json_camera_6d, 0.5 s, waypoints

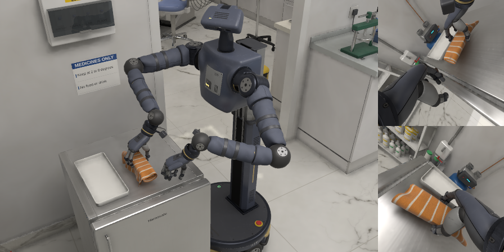R -228 162 1762, 0 84 55, -85 29 -44, 61, tips 15 8 124, 24 84 125, 7 84 125, -10 43 56, -22 41 51. L -59 212 1615, 0 83 56, 100 2 -3, 30, tips 15 -25 124, 23 -69 126, 7 -69 125, -10 -40 66, -21 -39 59. Base. Camera 1174, -3 -83 -55
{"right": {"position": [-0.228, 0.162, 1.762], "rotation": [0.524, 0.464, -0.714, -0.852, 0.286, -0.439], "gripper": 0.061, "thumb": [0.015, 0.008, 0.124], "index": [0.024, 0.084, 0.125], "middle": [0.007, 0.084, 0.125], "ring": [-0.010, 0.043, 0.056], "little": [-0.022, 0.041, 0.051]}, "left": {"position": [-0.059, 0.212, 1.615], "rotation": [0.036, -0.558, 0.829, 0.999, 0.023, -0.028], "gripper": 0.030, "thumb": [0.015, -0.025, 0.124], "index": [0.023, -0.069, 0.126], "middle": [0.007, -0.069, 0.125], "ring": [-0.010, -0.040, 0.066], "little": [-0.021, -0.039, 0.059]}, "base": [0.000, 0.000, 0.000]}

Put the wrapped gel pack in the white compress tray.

{"right": {"position": [-0.334, 0.169, 1.748], "rotation": [0.524, 0.463, -0.715, -0.852, 0.285, -0.440], "gripper": 0.046, "thumb": [0.016, 0.027, 0.123], "index": [0.023, 0.075, 0.125], "middle": [0.006, 0.076, 0.124], "ring": [-0.010, 0.043, 0.056], "little": [-0.021, 0.041, 0.051]}, "left": {"position": [-0.059, 0.212, 1.615], "rotation": [0.036, -0.558, 0.829, 0.999, 0.022, -0.028], "gripper": 0.030, "thumb": [0.015, -0.024, 0.124], "index": [0.023, -0.069, 0.126], "middle": [0.007, -0.069, 0.125], "ring": [-0.010, -0.040, 0.066], "little": [-0.021, -0.039, 0.060]}, "base": [0.000, 0.000, 0.000]}
